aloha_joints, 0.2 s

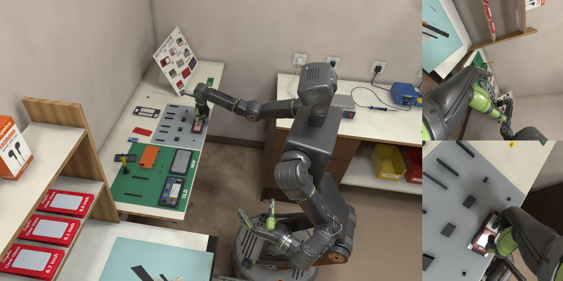R joints 59 5 -14 47 7 -102 80, 624 -205 24, -11 48 -87, 22 -84 -49, 8, tips 17 29 106, 18 61 107, 6 44 74, -10 40 65, -21 39 59. L joints -37 -8 97 135 137 -88 57, 119 347 266, 57 -77 28, -81 -49 32, 96, tips 15 12 123, 21 -106 124, 4 -106 125, -13 -107 122, -28 -104 102. Torso joints 414. Base. Camera 19 984 1193, 29 -65 -70, -91 -42 2
[-0.644, -0.136, 1.699, 2.349, 2.392, -1.543, 0.997, 1.00, 0.015, 0.012, 0.123, 0.021, -0.106, 0.124, 0.004, -0.106, 0.125, -0.013, -0.107, 0.122, -0.028, -0.104, 0.102, 1.023, 0.089, -0.238, 0.822, 0.129, -1.788, 1.402, 0.08, 0.017, 0.029, 0.106, 0.018, 0.061, 0.107, 0.006, 0.044, 0.074, -0.010, 0.040, 0.065, -0.021, 0.039, 0.059, 0.414, 0.000, 0.000, 0.000]

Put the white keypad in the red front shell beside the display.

[-0.644, -0.136, 1.699, 2.349, 2.392, -1.543, 0.997, 1.00, 0.015, 0.012, 0.123, 0.021, -0.106, 0.124, 0.004, -0.106, 0.125, -0.013, -0.107, 0.122, -0.028, -0.104, 0.102, 1.023, 0.088, -0.236, 0.804, 0.129, -1.773, 1.401, 0.05, 0.017, 0.030, 0.106, 0.018, 0.059, 0.106, 0.006, 0.044, 0.073, -0.010, 0.040, 0.066, -0.021, 0.039, 0.059, 0.414, 0.000, 0.000, 0.000]
